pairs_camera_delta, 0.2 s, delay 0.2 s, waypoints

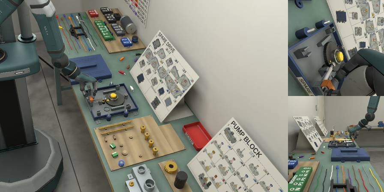R -260 4 1515, 10 94 33, 91 -22 35, 3, tips 15 33 124, 16 57 125, 7 44 64. Base. Camera 1109, 12 -73 -67

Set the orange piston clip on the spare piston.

position x=+1 y=+5 z=+7 rotation rx=+1.0 ry=-1.8 rz=+3.2 grip=-3 thumb thumb_x=+1 thumb_y=+9 thumb_z=-2 index index_x=+2 index_y=-9 index_z=-3 middle middle_x=+0 middle_y=+0 middle_z=+0 | base forward=+0 left=+0 turn_left=+0.0
